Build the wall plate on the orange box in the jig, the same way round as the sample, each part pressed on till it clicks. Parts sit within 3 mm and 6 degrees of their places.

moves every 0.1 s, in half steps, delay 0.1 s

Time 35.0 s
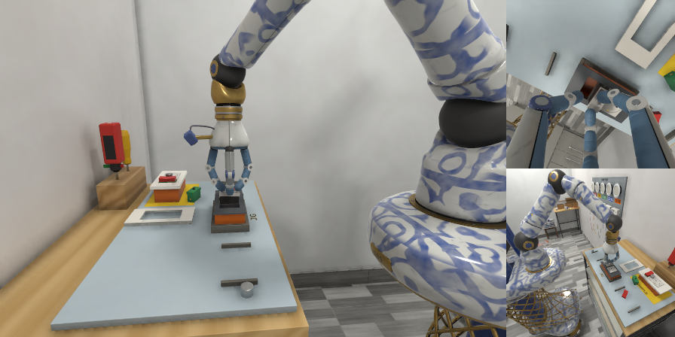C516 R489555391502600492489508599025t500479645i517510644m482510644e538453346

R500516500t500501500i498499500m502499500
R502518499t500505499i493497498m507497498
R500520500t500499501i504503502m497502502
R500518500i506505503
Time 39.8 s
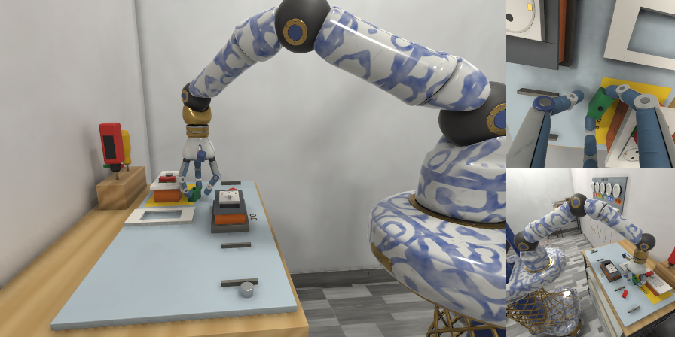C516 R465568424500600501403500524044t500481647i531517647m469517647e522474375

Rt500503496i484491495m515492495
Rt500507496i482491494m518491494
Rm517493495
Rt500502499
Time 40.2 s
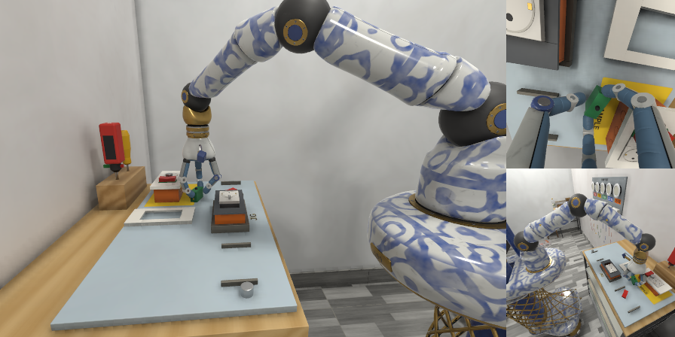C516 R465568424500600501403500524035t500484643i528510646m471511646e522474375

Ri483497495
hold
hold
R501480497
R504458492500502500500
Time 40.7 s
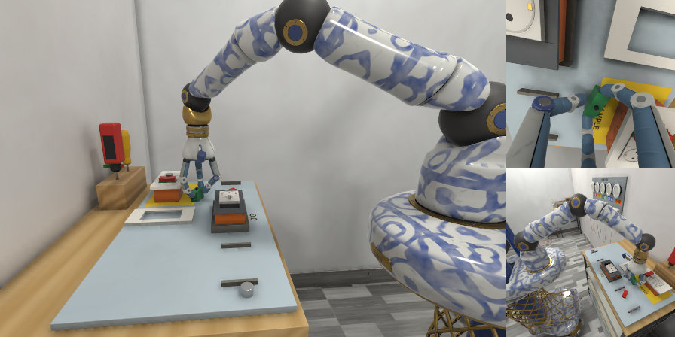C516 R465568424500600500403500524034t500485642i528509646m471510646e522474375

R517444475500518500500
R528442455500538500500
R537452437500556500500
R545464427499568498500e532454426
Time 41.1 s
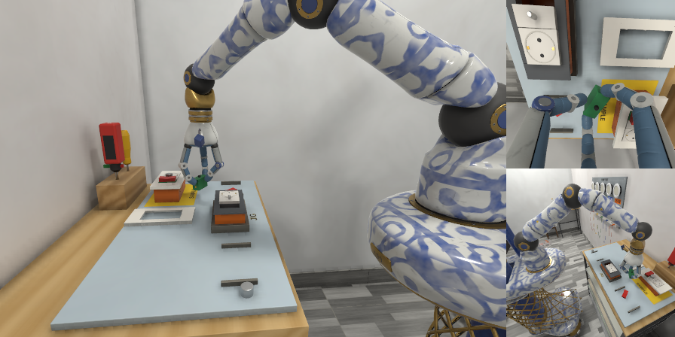C516 R469557417500600501409499542034t500485642i528509646m471510646e526465369

R545472427499574498500e532462426
R545474430499574498500e536464431
R546474429497574499500e540466433
R547476426497572499500
